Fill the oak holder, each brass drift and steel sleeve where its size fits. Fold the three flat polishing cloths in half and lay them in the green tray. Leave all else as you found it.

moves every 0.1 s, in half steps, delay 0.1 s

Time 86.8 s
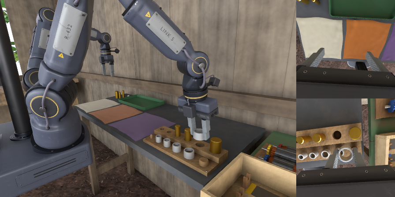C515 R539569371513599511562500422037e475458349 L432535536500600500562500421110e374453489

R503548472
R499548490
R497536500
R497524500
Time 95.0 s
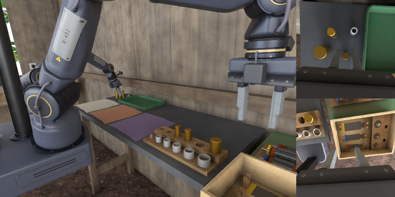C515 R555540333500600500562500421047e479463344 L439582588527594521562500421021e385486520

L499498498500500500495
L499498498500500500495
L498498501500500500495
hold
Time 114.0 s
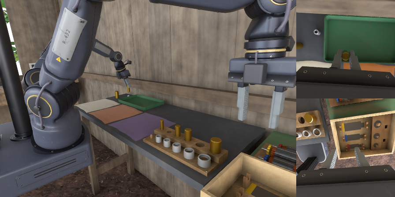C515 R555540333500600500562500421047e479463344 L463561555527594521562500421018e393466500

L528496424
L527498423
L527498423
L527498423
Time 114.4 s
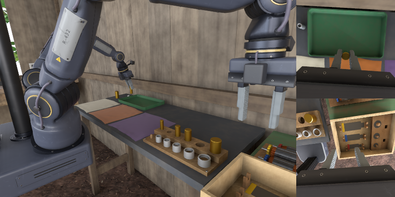C515 R555540333500600500562500421047e479463344 L469561539527594522562501421018e397462493

L527498423
L527498423
L527498423
L528498422
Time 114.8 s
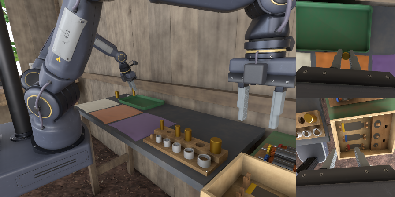C515 R555540333500600500562500421047e479463344 L475561523527594522562501421018e401459485

L528498424
L528498424499500498500
L527498423
L527498423
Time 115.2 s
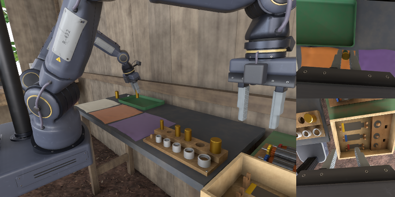C515 R555540333500600500562500421047e479463344 L482561507527594521562500421018e406458477

L527498423
L528498424
L527498426
L527498423
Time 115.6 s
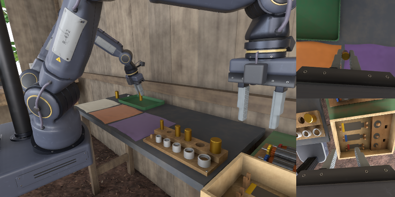C515 R555540333500600500562500421047e479463344 L488561492527594521562500421018e411458469

L527498423
L528498422
L527498426
L525498424
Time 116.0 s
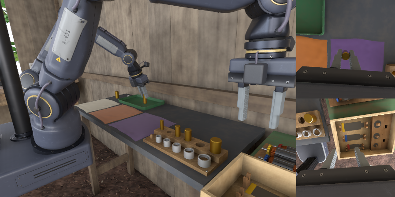C515 R555540333500600500562500421047e479463344 L495561476527594521562500421018e416459460

L527498423
L527498423
L528496424
L527496426
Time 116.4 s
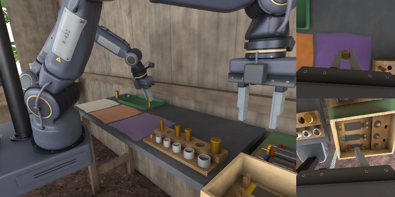C515 R555540333500600500562500421047e479463344 L501561460527594521562500421018e421461451

L527498423
L527498423
L527498426
L527498423
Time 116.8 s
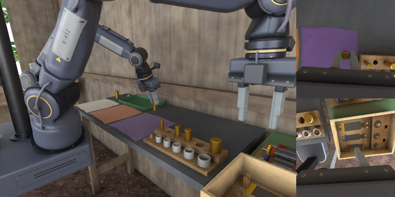C515 R555540333500600500562500421047e479463344 L507561444527594521562500421018e425465442

L527498423
L528496424
L528496424
L525502424
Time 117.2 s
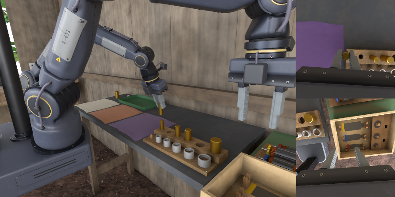C515 R555540333500600500562500421047e479463344 L514561428527594521562500421018e430472433

L521516435
L517534449
L510544471
L502544490
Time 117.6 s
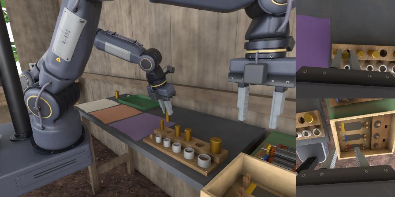C515 R555540333500600500562500421047e479463344 L518566416527594521562500421018e434480426

L497534500
L496524501
hold
hold
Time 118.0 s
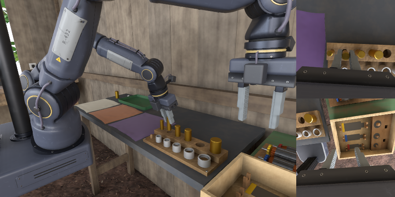C515 R555540333500600500562500421047e479463344 L519573415527594521562500421018e436482425

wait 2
L498498501
hold
L497500503
L497504503
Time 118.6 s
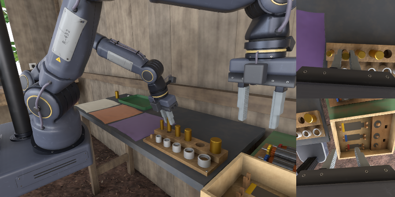C515 R555540333500600500562500421047e479463344 L519573415527594521562500421018e436482425

L497506503
L497508503
L498508501
L497510500
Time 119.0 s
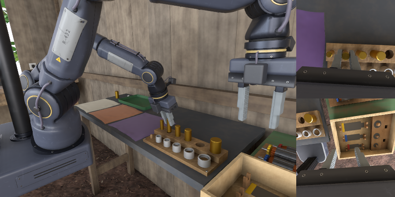C515 R555540333500600500562500421047e479463344 L519575416527594521562500421018e436483425

L497508500
L496508501
L496510501
L497510500
